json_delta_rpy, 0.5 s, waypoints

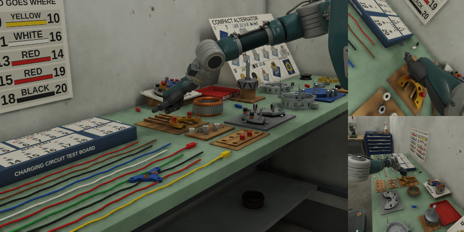R 635 -68 22, -1 0 -100, 94 35 -1, 0, tips 55 99 78, 23 49 61, 5 49 62, -12 47 59, -29 45 56. Base. Camera -178 815 368, 66 -71 -27, -74 -67 -4

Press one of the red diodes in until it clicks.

{"arm": {"position": {"x": -1.4, "y": 0.8, "z": -5.2}, "rotation": {"roll": 0.0, "pitch": 0.0, "yaw": 0.3}, "thumb": {"thumb_x": 0.4, "thumb_y": -0.1, "thumb_z": -0.3}, "index": {"index_x": 0.7, "index_y": 0.3, "index_z": -5.4}, "middle": {"middle_x": 0.0, "middle_y": 0.2, "middle_z": -5.4}, "ring": {"ring_x": -0.8, "ring_y": 0.4, "ring_z": -4.5}, "little": {"little_x": 0.0, "little_y": 0.0, "little_z": -0.3}}, "base": {"forward": 0.0, "left": 0.1, "turn_left": 0.1}}
